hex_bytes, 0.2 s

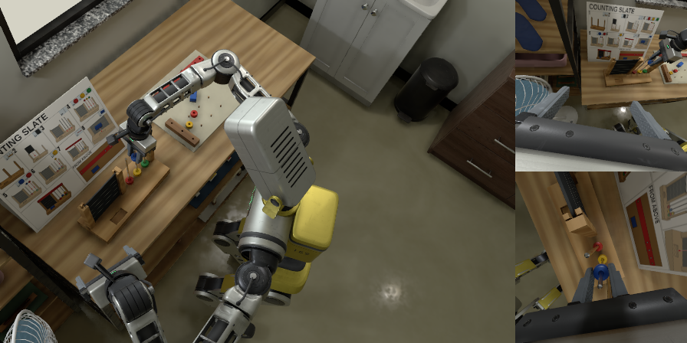R -155 1269 660, -11 98 -14, -77 0 64, 26. L -160 1046 253, -41 77 49, 77 0 64, 110. Base. Camera 2232, 17 88 44, 98 -18 0

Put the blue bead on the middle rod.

7EC8028BA7FE6E9801CAF800800800800800800000800800800
